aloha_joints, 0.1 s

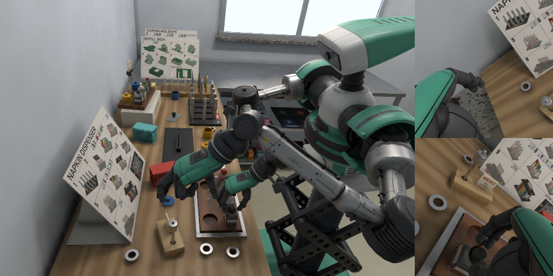R joints 86 -2 -97 98 39 -95 102, 408 157 89, 4 -1 -100, 100 -1 4, 30, tips 15 24 124, 24 69 126, 6 69 125, -10 40 66, -22 39 59. L joints 88 67 -58 101 71 -82 31, 558 321 303, 0 -1 -100, -100 0 0, 96, tips 15 12 123, 23 -106 124, 6 -106 125, -11 -40 68, -22 -39 63. Torso joints 237. Base. Camera 587 791 751, -11 -84 -53, -99 8 7
[1.529, 1.166, -1.005, 1.771, 1.242, -1.425, 0.541, 1.00, 0.015, 0.012, 0.123, 0.023, -0.106, 0.124, 0.006, -0.106, 0.125, -0.011, -0.040, 0.068, -0.022, -0.039, 0.063, 1.494, -0.040, -1.688, 1.711, 0.676, -1.656, 1.774, 0.31, 0.015, 0.024, 0.124, 0.024, 0.069, 0.126, 0.006, 0.069, 0.125, -0.010, 0.040, 0.066, -0.022, 0.039, 0.059, 0.237, 0.000, 0.000, 0.000]

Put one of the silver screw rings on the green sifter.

[1.537, 1.167, -1.001, 1.789, 1.245, -1.440, 0.554, 0.94, 0.015, 0.005, 0.124, 0.023, -0.095, 0.125, 0.006, -0.098, 0.125, -0.009, -0.040, 0.066, -0.021, -0.039, 0.060, 1.480, -0.036, -1.649, 1.722, 0.663, -1.688, 1.746, 0.32, 0.015, 0.024, 0.124, 0.024, 0.069, 0.126, 0.006, 0.069, 0.125, -0.010, 0.040, 0.066, -0.021, 0.039, 0.059, 0.236, 0.000, 0.000, 0.000]
